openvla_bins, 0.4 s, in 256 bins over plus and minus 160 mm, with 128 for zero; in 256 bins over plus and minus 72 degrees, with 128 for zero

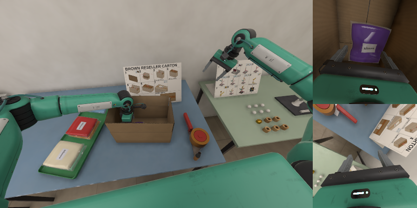R 315 -171 659, -28 53 80, -78 -61 13, 80. L -159 126 720, 0 72 69, -1 69 -72, 104. Base. Head -11 49. Camera 698, 0 -66 -75

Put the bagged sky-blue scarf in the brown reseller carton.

128 128 128 128 128 128 185 130 108 105 128 128 128 241 128 128 128 128 128
